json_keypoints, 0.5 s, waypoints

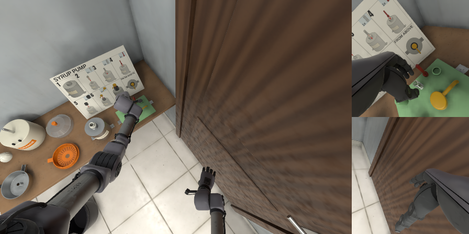R 250 -147 689, -1 -10 -99, 100 -10 0, 96, tips 15 -12 123, 26 105 124, 5 106 125, -16 106 122, -40 102 103. L 565 396 829, 0 0 -100, -78 -63 0, 36, tips 16 -21 124, 23 -72 125, 5 -72 125, -11 -40 66, -27 -38 59. Base. Camera 214 14 1705, 35 9 -93, 24 -97 0
{"right": {"points": [251.1, -134.6, 808.4, 192.6, -141.0, 688.8, 308.1, -152.4, 689.2], "thumb": [15.0, -12.1, 123.1], "index": [25.9, 105.4, 124.4], "middle": [5.0, 106.3, 125.3], "ring": [-16.1, 106.2, 121.7], "little": [-39.7, 102.0, 103.2]}, "left": {"points": [564.4, 395.9, 948.9, 542.8, 378.5, 828.8, 586.2, 413.8, 828.9], "thumb": [15.5, -21.1, 124.4], "index": [22.7, -72.0, 125.0], "middle": [5.0, -72.0, 125.1], "ring": [-11.3, -40.3, 66.2], "little": [-27.1, -37.8, 59.0]}, "base": [0.0, 0.0, 0.000]}

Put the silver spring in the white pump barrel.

{"left": {"points": [565.5, 396.0, 930.0, 548.4, 382.2, 809.9, 583.0, 410.4, 810.1], "thumb": [15.1, -28.0, 124.4], "index": [22.6, -67.0, 125.0], "middle": [5.0, -65.7, 125.1], "ring": [-11.5, -40.4, 66.1], "little": [-27.1, -37.8, 58.8]}, "base": [-0.1, 0.1, 0.000]}
